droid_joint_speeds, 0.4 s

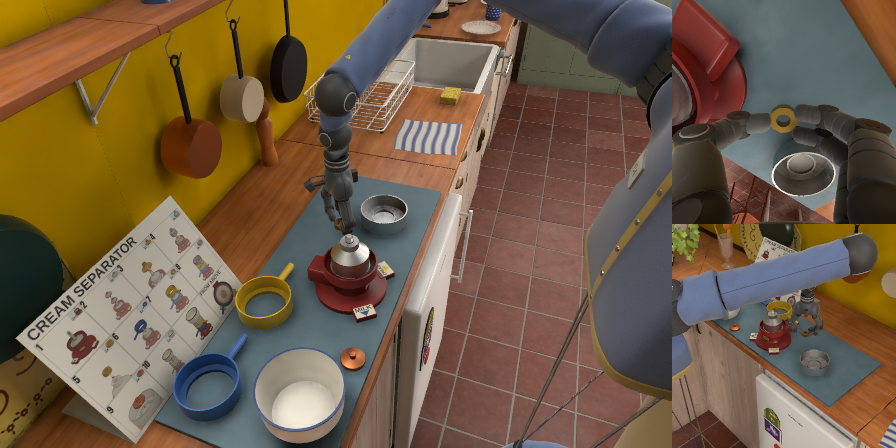R joints 107 37 -127 109 -61 4 -148, 717 -236 1002, 0 0 -100, 60 -80 0, 25, tips 0 -26 159, 15 21 160, -15 22 160. Torso joints 851. Base. Camera 383 686 1819, 27 -72 -64, -95 -31 -5

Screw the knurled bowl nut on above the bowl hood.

[0.21, -0.15, 0.14, 0.24, -0.11, 0.15, -0.23, 0.93, 0.000, 0.000, 0.000, 0.000, 0.000, 0.000, 0.000, 0.000, 0.000, -0.001, 0.000, 0.000, 0.000]
